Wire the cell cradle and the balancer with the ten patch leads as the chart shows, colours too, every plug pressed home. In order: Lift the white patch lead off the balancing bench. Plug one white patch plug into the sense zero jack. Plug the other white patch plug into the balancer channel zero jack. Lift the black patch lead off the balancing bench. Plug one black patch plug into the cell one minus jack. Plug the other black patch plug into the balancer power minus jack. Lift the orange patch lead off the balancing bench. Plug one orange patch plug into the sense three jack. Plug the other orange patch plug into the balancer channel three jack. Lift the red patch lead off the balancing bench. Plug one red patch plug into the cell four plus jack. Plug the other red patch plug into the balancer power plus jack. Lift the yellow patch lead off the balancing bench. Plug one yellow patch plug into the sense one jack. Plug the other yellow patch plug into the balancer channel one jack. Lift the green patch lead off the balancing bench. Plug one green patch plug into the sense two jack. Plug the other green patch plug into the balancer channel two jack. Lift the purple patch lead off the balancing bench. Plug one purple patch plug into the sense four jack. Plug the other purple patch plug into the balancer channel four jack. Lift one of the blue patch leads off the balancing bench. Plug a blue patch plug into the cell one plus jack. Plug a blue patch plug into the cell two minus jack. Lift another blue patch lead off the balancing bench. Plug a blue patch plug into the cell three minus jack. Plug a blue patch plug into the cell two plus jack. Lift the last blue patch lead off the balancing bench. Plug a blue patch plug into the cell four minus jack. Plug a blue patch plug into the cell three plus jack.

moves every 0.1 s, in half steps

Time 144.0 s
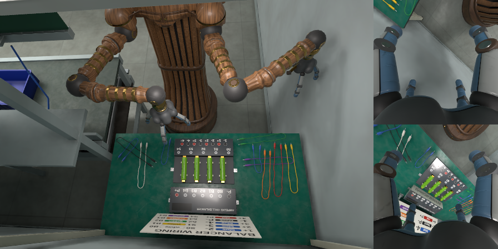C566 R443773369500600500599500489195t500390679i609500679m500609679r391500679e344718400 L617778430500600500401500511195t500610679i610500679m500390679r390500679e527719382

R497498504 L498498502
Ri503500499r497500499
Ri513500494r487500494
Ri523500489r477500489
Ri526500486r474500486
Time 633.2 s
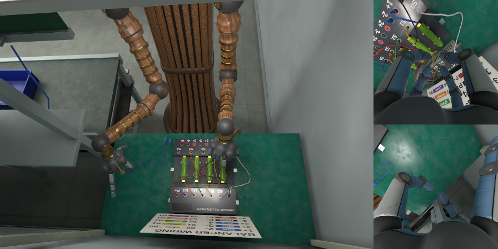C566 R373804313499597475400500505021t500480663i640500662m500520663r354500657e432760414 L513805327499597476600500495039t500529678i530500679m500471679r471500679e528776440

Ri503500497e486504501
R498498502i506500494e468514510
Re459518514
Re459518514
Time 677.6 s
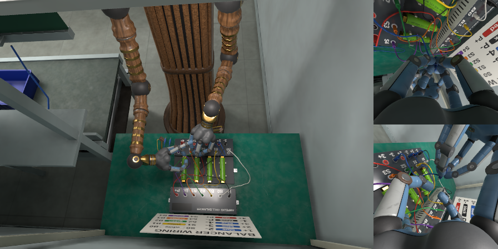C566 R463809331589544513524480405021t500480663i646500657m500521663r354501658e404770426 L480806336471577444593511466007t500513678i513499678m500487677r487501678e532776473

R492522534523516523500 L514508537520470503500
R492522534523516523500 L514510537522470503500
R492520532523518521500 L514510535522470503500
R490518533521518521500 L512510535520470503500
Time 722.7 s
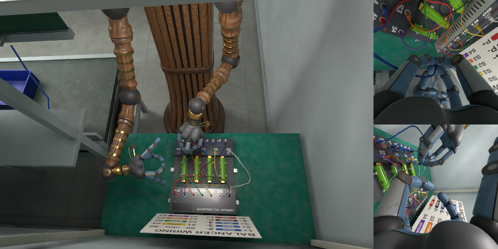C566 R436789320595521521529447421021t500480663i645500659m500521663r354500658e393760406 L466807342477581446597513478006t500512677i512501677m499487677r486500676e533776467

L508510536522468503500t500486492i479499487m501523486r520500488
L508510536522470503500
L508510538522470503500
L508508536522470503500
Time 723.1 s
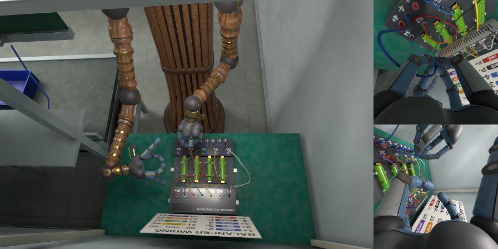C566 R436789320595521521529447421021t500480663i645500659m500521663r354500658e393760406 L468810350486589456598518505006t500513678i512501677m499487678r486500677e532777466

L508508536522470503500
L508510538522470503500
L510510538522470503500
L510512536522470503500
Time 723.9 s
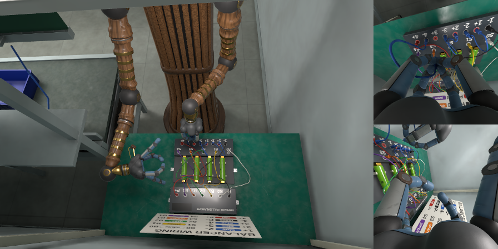C566 R436789320595521521529447421021t500480663i645500659m500521663r354500658e393760406 L471822365496598480585514550006t500513678i512501677m499487678r486500677e529777464

L502580510506494502500
L502578504t500490494i486499491m501516490r513500492
L502570502500500500500t500489494i485499491m501517490r514500492
L502554502t500487493i482499489m501520488r517500490
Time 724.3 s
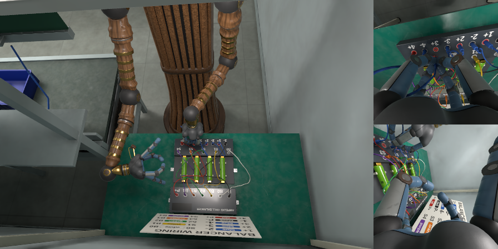C566 R436789320595521521529447421021t500480663i645500659m500521663r354500658e393760406 L471839365496598483584512552006t500513678i512501677m499487678r486500677e530777466

L502528502t500489493i484499490m501517489r515500491
Lt500490494i485499491m501516491r513500492
L500498504
hold
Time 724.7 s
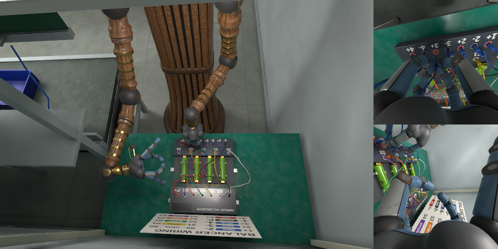C566 R436789320595521521529447421021t500480663i645500659m500521663r354500658e393760406 L471841365496598482584513552007t500513678i512501677m499487678r486500677e530777466

hold
hold
L500510502
L500518502
L500512502
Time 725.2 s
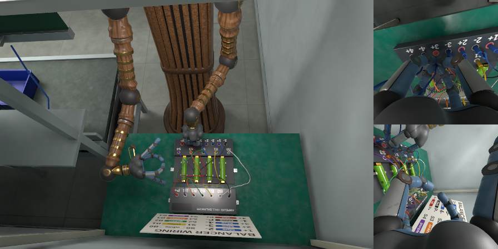C566 R436789320595521521529447421021t500480663i645500659m500521663r354500658e393760406 L471843365496598482584513552007t500513678i512501677m499487678r486500677e530777466

Le504500492
L502500504502500502500
hold
L502498502500500500500
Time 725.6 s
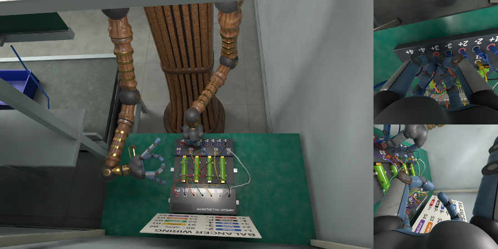C566 R436789320595521521529447421021t500480663i645500659m500521663r354500658e393760406 L471844366495598483584513552007t500513678i512501677m499487678r486500677e531777466

L500500502
L500506500
L500510500498500498500
L502510500
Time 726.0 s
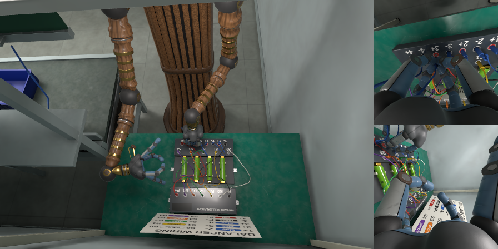C566 R436789320595521521529447421021t500480663i645500659m500521663r354500658e393760406 L471845365496598482584513552007t500513678i512501677m499487678r486500677e531777466

L502510502
L500508502
L500508502
Lt500488493i483499490m501519489r516500491
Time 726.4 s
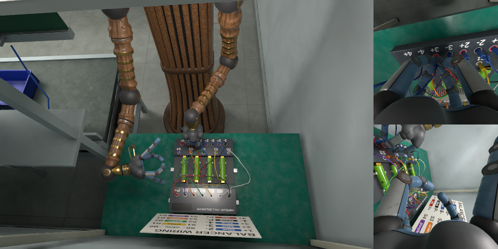C566 R436789320595521521529447421021t500480663i645500659m500521663r354500658e393760406 L471847365496598482584513552007t500513678i512501677m499487678r486500677e531777466

L502504502t500486492i481499488m501521487r518500489
Lt500485491i479499486m501523485r520500487
hold
hold
L502504502498500502500
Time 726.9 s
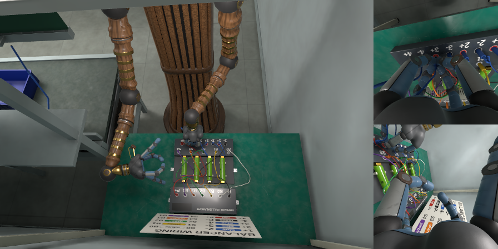C566 R436789320595521521529447421021t500480663i645500659m500521663r354500658e393760406 L471847365496598482584513552006t500513678i512501677m499487678r486500676e531777466

L502506502496500504500
hold
hold
hold
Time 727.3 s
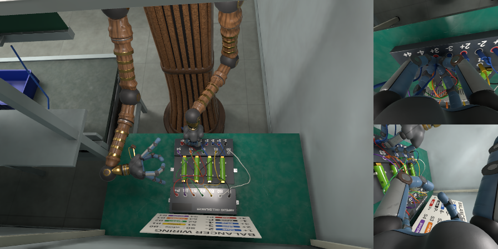C566 R436789320595521521529447421021t500480663i645500659m500521663r354500658e393760406 L472848365495598481584515552006t500513678i512501677m499487678r486500676e532776467

L500506502t500481487i473499481m501529479r526500482
L500512502t500480486i472499480m501530478r527500481
L500516502
L500518500
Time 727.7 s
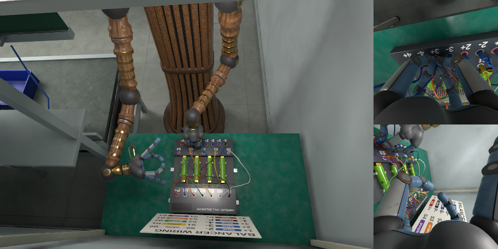C566 R436789320595521521529446421021t500480663i645500659m500521663r354500658e393760406 L471849366495598480584515552005t500512677i512501677m499487677r487500676e532776467

hold
hold
hold
hold
R498508502498502508500e492504506 Lt500490494i485499491m500516490r514500491
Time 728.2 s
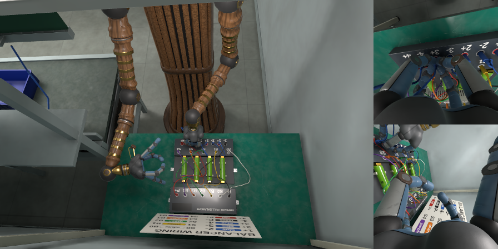C566 R436789320595521521529447421021t500480663i645500659m500521663r354500658e393760406 L471849366495598481584515552005t500512677i512501677m499487677r487500676e532776467

R494518504495504516500e485510519 Lt500501500i499500500m500501500r501500500
R488526507493506524500 L500504500i501500500m500499500r499500500
R482532507491508530500 L500500500t500501500i501500500m500499500r499500500
R476534507490508533500 L502496500t500501499i502500499m500498499r499500499
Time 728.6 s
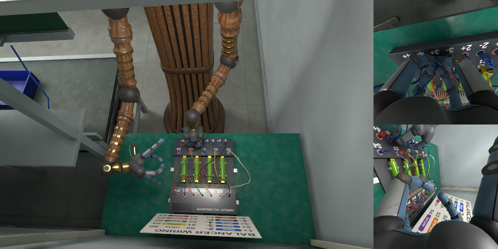C566 R433796321591538516535449422021t500480663i645500659m500521663r354500658e391763412 L471849365495598481584515552010t500514678i514501677m499485678r484500677e532777467

R470532505490508535500 L500488502t500499499i499500499m500501499r501500499
R466528504490508537500 L500478502t500505500i505500500m500494500r495500500
R460526504490510535500 L500468502m500496501r495500501
R456522504490510535500 L502456502t500512501i511499501m501490501r489500502
